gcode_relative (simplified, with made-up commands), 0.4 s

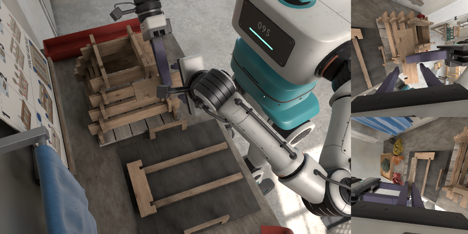R 432 -31 1117, 12 69 -71, -13 -70 -70, 11. L 401 -14 1119, -13 -70 -70, -12 -69 71, 72. Base. Camera 658 411 1709, -27 -47 -84, -87 49 1

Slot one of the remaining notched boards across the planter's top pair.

T1 G91 G1 X0.8 Y-3.9 Z0.7 A-0.6 B0.0 C0.0 S0.3
T2 G91 G1 X5.4 Y15.1 Z11.1 A1.0 B-0.3 C1.5 S62.0
